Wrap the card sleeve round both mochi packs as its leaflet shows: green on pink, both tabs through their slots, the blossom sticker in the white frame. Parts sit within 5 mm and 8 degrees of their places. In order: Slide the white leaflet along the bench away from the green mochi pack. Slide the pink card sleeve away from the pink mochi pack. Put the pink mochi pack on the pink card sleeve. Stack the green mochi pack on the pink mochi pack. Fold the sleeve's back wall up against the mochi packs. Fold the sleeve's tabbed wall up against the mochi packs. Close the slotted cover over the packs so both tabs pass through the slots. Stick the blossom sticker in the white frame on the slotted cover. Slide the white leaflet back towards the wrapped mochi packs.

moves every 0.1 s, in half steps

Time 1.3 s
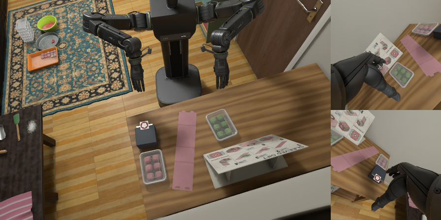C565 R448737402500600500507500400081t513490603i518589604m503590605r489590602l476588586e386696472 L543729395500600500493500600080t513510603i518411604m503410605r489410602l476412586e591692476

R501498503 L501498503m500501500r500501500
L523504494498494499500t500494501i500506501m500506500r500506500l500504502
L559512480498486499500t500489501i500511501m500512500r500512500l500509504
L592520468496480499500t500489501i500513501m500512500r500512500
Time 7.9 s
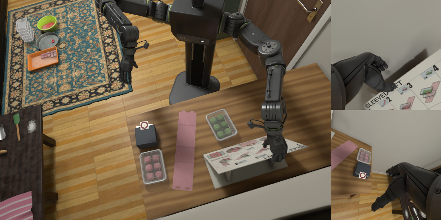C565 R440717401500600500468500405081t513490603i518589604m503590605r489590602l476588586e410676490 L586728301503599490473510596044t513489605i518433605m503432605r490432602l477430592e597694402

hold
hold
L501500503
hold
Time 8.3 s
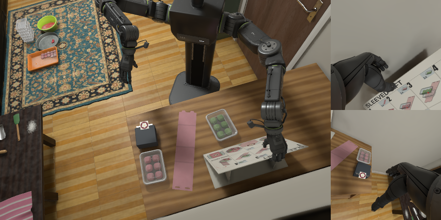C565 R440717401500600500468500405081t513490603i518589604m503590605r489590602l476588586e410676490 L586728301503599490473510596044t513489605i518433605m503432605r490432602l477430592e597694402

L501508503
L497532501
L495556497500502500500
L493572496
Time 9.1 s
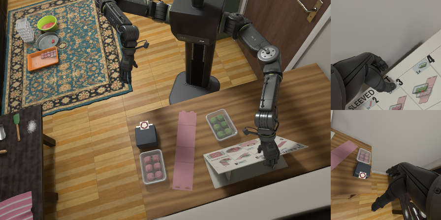C565 R440717401500600500468500405081t513490603i518589604m503590605r489590602l476588586e410676490 L585745299503599490474510596044t513489605i518433605m503432605r490432602l477430592e598701400

L499534504
L501520503
hold
hold
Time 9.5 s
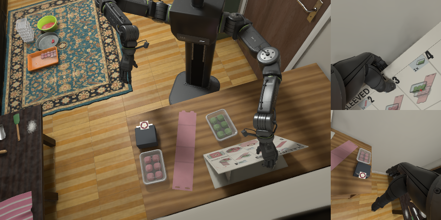C565 R440717401500600500468500405081t513490603i518589604m503590605r489590602l476588586e410676490 L585749299503599490474510596044t513489605i518433605m503432605r490432602l477430592e598703400

Lt500495500i500504500m500504500r500505500l500504500
Li500505500
Lt500495500m500504500r500505500l500504500
Lt500495500i500505500m500504500r500505500l500504500
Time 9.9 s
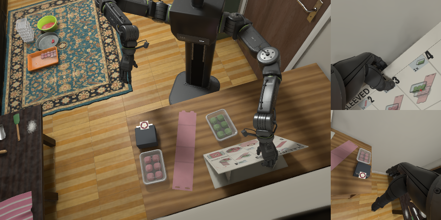C565 R440717401500600500468500405081t513490603i518589604m503590605r489590602l476588586e410676490 L585749299503599490474510596035t513484605i518437605m503436605r490437602l477434592e598703400

L499498504i500504500m500504500r500505500l500504500
Lt500496500i500504500m500504500r500505500l500504500
Lt500496500i500504500m500504500r500505500l500504500
Lt500496500i500504500m500504500r500505500l500504500
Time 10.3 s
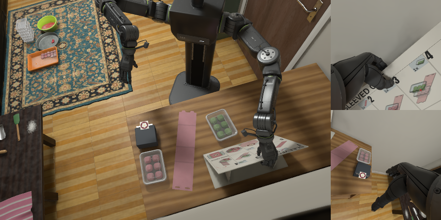C565 R440717401500600500468500405081t513490603i518589604m503590605r489590602l476588586e410676490 L585749300503599490474510596025t513480605i518442605m503441605r490443602l477439592e598703400

Lt500495500i500504500m500504500r500505500l500504500
Lt500495500i500504500m500504500r500505500l500505500
Lt500495500i500504500m500504500r500505500l500505500
Lt500495500i500504500m500504500r500505500l500503500
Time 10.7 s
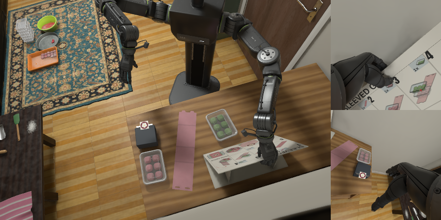C565 R440717401500600500468500405081t513490603i518589604m503590605r489590602l476588586e410676490 L585749299503599490474510596015t513474605i518447605m503446605r490449602l477444592e598703400

Lt500495500i500505500m500504500r500505500l500499500
Lt499495500i500505500m500504500r500505500l500499500
Lt499495500i500505500m500504500
Lt500495500i500505500m500504501r500500499
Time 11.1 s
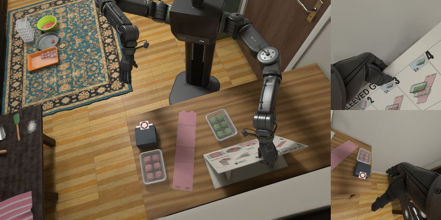C565 R440717401500600500468500405081t513490603i518589604m503590605r489590602l476588586e410676490 L585749299503599490474510596006t513470605i518451606m504451605r489453603l477443592e598703400

Lt500500499i500500499m500504501
Lt500500499i500500499m500505500
Lm500506499
Lt500493499i500504500m500501499l500501500
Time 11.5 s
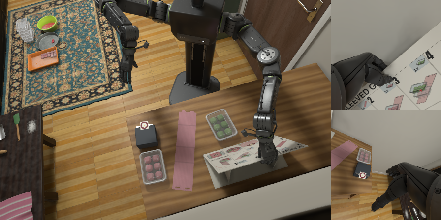C565 R440717401500600500468500405081t513490603i518589604m503590605r489590602l476588586e410676490 L585749299503599490474510596005t513471605i518451605m503455606r489452602l477443592e598703400

Lt501488497i500507499r500501500
Lt501485495i499508498m500501498l500502500
Li499509497m500503498r500502499
hold
Lt501488496r500503499l500502500
Lr501502499
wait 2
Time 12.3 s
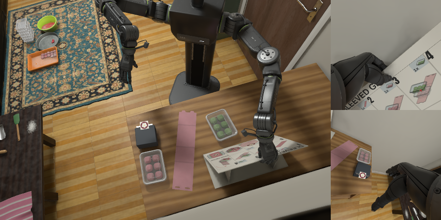C565 R440717401500600500468500405081t513490603i518589604m503590605r489590602l476588586e410676490 L585749300502600491474510596002t512468605i517453606m503454605r490452602l476446592e598703400

hold
hold
L502498504
Lm500502499r500501500l501502499
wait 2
L525500510l500501500e513496506
L549502516
L565502522
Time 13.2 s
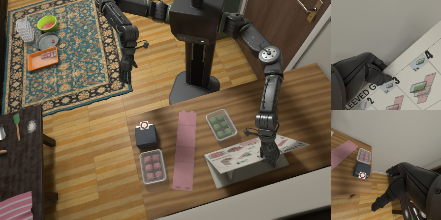C565 R439717401500600500468500405081t513490603i518589604m503590605r489590602l476588586e410676490 L588750301502600490474510596002t513469605i517453606m503454605r490452602l477446592e601702401

L569500523e548510518
L570498521
L570500521
L569500523
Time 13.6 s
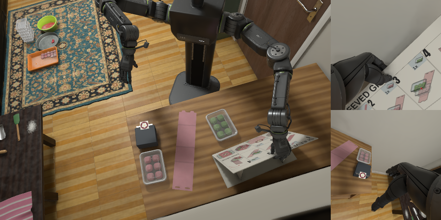C565 R440717401500600500468500405081t513490603i518589604m503590605r489590602l476588586e410676490 L601750304502600490474510596002t513468605i517452606m503455605r490453602l477447592e610703405

L569500523i500509497m500501500
L570498521
L570500521
L570500521
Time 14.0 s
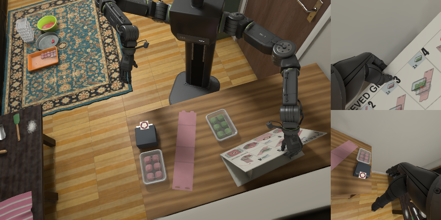C565 R440717401500600500468500405081t513490603i518589604m503590605r489590602l476588586e410676490 L613749308502600491474510596002t515469605i518452606m503455605r490453602l477447592e617705409

L569500523
L569500523t497487496m501501499
L566500520
L546498514
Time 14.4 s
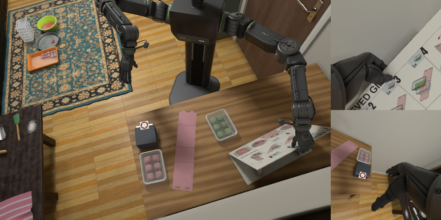C565 R440717401500600500468500405081t513490603i518589604m503590605r489590602l476588586e410676490 L625749311502600491474510596002t515469605i518452606m504455605r490453602l477447592e623706413

L522496507t498490497i499507498
Lt499497499i500503499
Lt500501500i500499500m500499500r500499500l500499500
Lt500501500r500498500l500498500
Lt500502500i500498500m500497500r500497500l500497500
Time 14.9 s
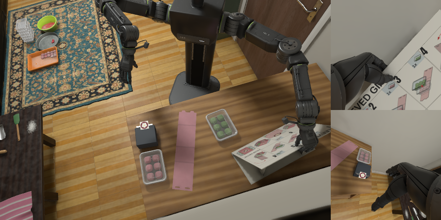C565 R440717401500600500468500405081t513490603i518589604m503590605r489590602l476588586e410676490 L628749312503600490474510596005t515470605i518450606m504455605r490452602l477446592e624707414

Lt499502499m500497500r500497500l500497500
Lt499505499i500495499m500494500r500494500l500494500
Lt498511499i500490499m500489500r500491500l500490500
Lt498515500i500486500m500487501r500487500l500487500
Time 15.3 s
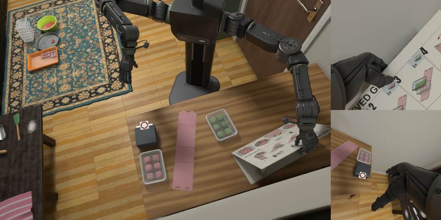C565 R440717401500600500468500405081t513490603i518589604m503590605r489590602l476588586e410676490 L628749312503599490474510596016t515475604i518445605m504448605r490446602l477439592e624707414

Lm499486501l500491500
Lt499507500i499494500r500492500
Ll500500499
Ll500502500
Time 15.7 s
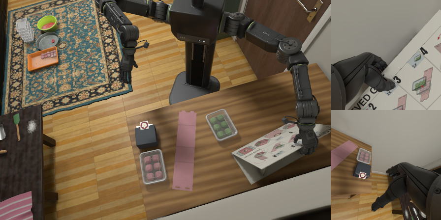C565 R440717401500600500468500405081t513490603i518589604m503590605r489590602l476588586e410676490 L628749312503599490474510596039t513487605i518435605m503435606r490435602l477431591e624707414

hold
L499492504
L499468504
L501440503
L498422503e486470493
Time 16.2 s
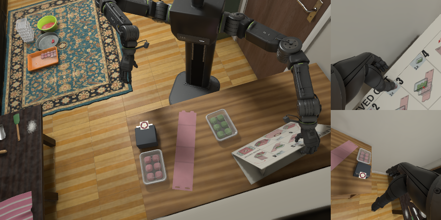C565 R440717401500600500468500405081t513490603i518589604m503590605r489590602l476588586e410676490 L628745312503599490474510596040t513487604i517435605m503434606r490434602l477433592e623705414

L498420503e483466493
L498444503
L498470503
hold
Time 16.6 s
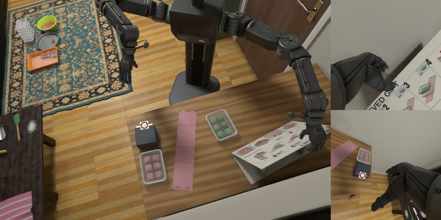C565 R440717401500600500468500405081t513490603i518589604m503590605r489590602l476588586e410676490 L628734312503599490474510596040t513487604i517435605m503434606r490434602l477433592e622701414

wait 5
L498498503
hold
hold
Lt500501500i500497500
Lt500511501i500486499m500492500r499497500l500499500
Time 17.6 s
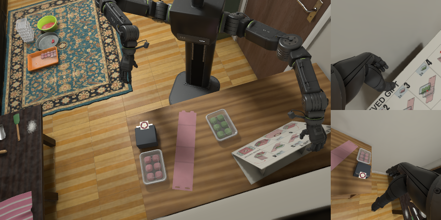C565 R440717401500600500468500405081t513490603i518589604m503590605r489590602l476588586e410676490 L628734312503599490474510596040t513487605i517434605m503434606r490434602l477433592e622701414

Lt499526497i500474495m500478497r499486500l499492498
Lt499537489i500466489m500463490r500474496l498480493
Lt499533485i500470486m500465487r500465490l497469484
Li500479488r500469487l497470480
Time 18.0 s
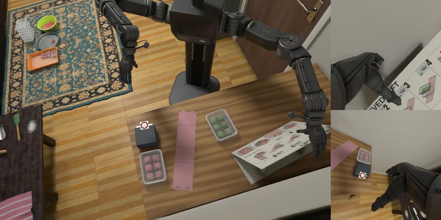C565 R440717401500600500468500405081t513490603i518589604m503590605r489590602l476588586e410676490 L628734312503599490474510596080t512522597i517400596m503401598r489410599l475414586e622701414

Lt501509492i500490493m500488492r500480489l499481484
Lt501503496r500490493
hold
L492498509500508500500t500499501m501500500r500502502l501502502
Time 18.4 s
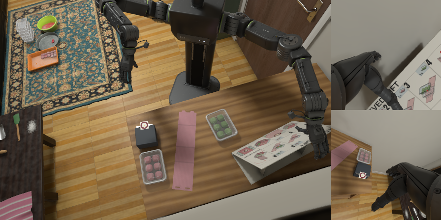C565 R440717401500600500468500405081t513490603i518589604m503590605r489590602l476588586e410676490 L628734312503599490474510596080t513531589i518390590m503389591r489390588l474395570e622701414

L482496517501524498500t500494505i500504503m501503502
L473496523501536498500t500498502i500502502m500502502r500501502
L466496525501544498500t500495504i500503502m500502501r500501501
L462498528503544499500t500485509i500508505m500504502
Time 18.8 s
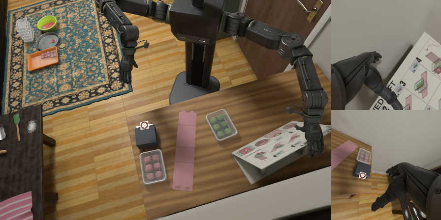C565 R440717401500600500468500405081t513490603i518589604m503590605r489590602l476588586e410676490 L624734314502599490492510599080t513527592i518393592m503391592r489391590l475397572e625702416

L457498531503546499500t500499500i500501501m500501501
L451498537503546499500t500492504i500505503m500503502
L444496540503546499500t500509494i500496498m500499500
L438496545503546499500
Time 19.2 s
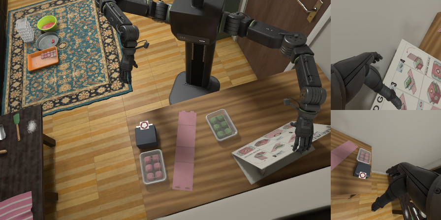C565 R440717401500600500468500405081t513490603i518589604m503590605r489590602l476588586e410676490 L616734320501600491521508597080t513520597i517397594m503394594r489392590l475397572e629704420

L430498550503546499500
L425498553503546499500
L423498554504546501500e510502514
L421498556504546501500e506496509
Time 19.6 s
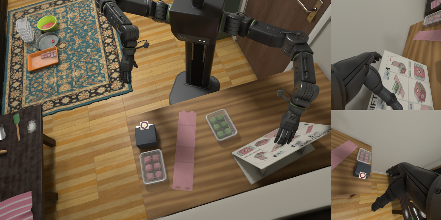C565 R440717401500600500468500405081t513490603i518589604m503590605r489590602l476588586e410676490 L603734329499600493547507588080t512528592i517393593m503393593r489392590l475397572e632705423

L421498556504546501500
L421500556503544499500
L424504552503544499500
L428514550503544499500
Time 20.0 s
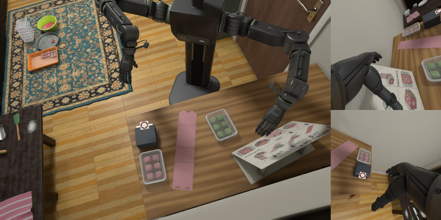C565 R440717401500600500468500405081t513490603i518589604m503590605r489590602l476588586e410676490 L589734338499600494570505572080t512528592i517393593m503393593r489392590l475397572e633705424

L435528546504542501500
L443544541504540501500
L450562534503536499500
L458582530503534499500
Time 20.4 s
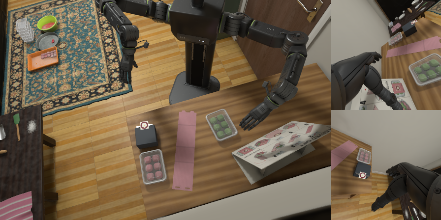C565 R440717401500600500468500405081t513490603i518589604m503590605r489590602l476588586e410676490 L579741345498600496585503552080t512528592i517393593m503393593r489392590l475397572e632707423

L467600524503530499500
L474612521502528501500e492524487
L479620517502528501500e486524481
L480624515502528501500e481526478
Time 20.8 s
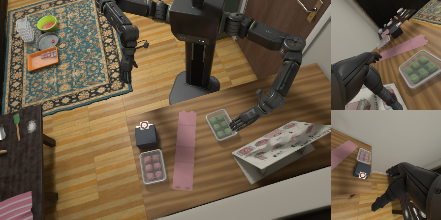C565 R440717401500600500468500405081t513490603i518589604m503590605r489590602l476588586e410676490 L573761349498600498594503535080t512528592i517393593m503393593r489392590l475397572e631712421

L480624515501526498500e477532473
L480624515501526498500e470536470
L480624515500526500500e466540468
L484600513500522500500
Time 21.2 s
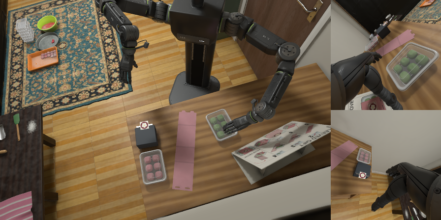C565 R440717401500600500468500405081t513490603i518589604m503590605r489590602l476588586e410676490 L570784351498600500598502519080t512528592i517393593m503393593r489392590l475397572e626718416

L491558510
hold
hold
hold
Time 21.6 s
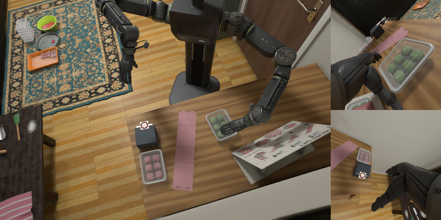C565 R440717401500600500468500405081t513490603i518589604m503590605r489590602l476588586e410676490 L569791352498600500599502514080t512528592i517393593m503393593r489392590l475397572e624721414

hold
hold
hold
L500498500
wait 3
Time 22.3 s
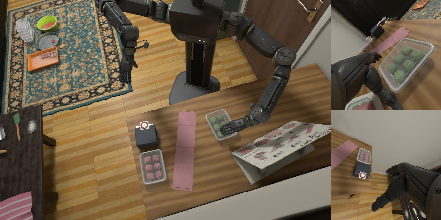C565 R440717401500600500468500405081t513490603i518589604m503590605r489590602l476588586e410676490 L569791352498600500599502514080t512528592i517393593m503393593r489392590l475397572e624721414

B502497495
B509489482
B519478465
B526469450
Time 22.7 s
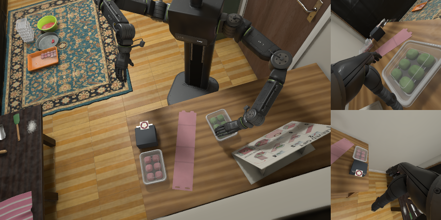C565 R430716404499600500463500407081t513490603i518589604m503590605r489590602l476588586e403676494 L556791348497600500600503508080t512528592i517393593m503393593r489392590l475397572e613721406

B529464442
B529464442
B526469450
B518478464
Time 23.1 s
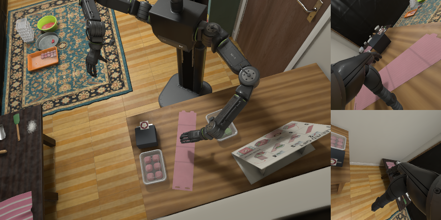C565 R393718415501600500448501415081t513490603i518589604m503590605r489590602l476588586e385676509 L508791339499600500600501492080t512528592i517393593m503393593r489392590l475397572e577721388

L512498503 B509490482
hold
hold
hold
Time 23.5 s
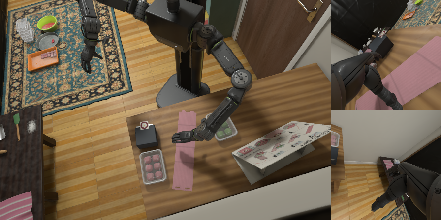C565 R390717419500600500445500416081t513490603i518589604m503590605r489590602l476588586e382676512 L502791339498600500599502489080t512528592i517393593m503393593r489392590l475397572e571721385

hold
hold
hold
hold
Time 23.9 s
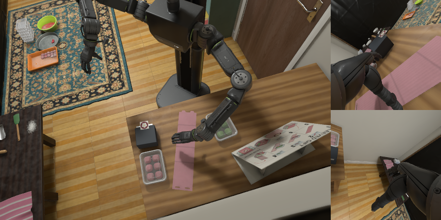C565 R388718418500600500445500416081t513490603i518589604m503590605r489590602l476588586e382676512 L501791338498600500599502489080t512528592i517393593m503393593r489392590l475397572e570721385

hold
hold
hold
hold
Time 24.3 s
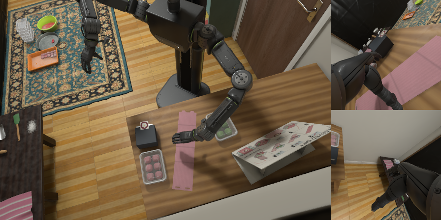C565 R389717418500600500445500416081t513490603i518589604m503590605r489590602l476588586e382676512 L502791338498600500599502489080t512528592i517393593m503393593r489392590l475397572e571721385

L499524502
L499550502
L499568502
L496570502
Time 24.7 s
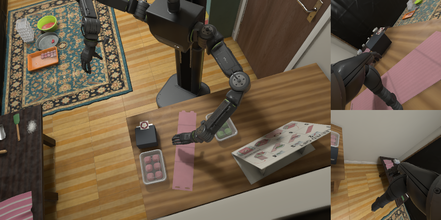C565 R389717418500600500445500416081t513490603i518589604m503590605r489590602l476588586e382676512 L501799338498600500599502488080t512528592i517393593m503393593r489392590l475397572e568724384

L496562502
L499550502
L501538503
L501528503
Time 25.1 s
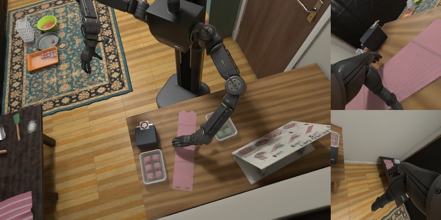C565 R389717418500600500445500416081t513490603i518589604m503590605r489590602l476588586e382676512 L501809338498600500599502489080t512528592i517393593m503393593r489392590l475397572e565729383

L501516503
hold
hold
Lt500498502i500503502m500502502r500503502
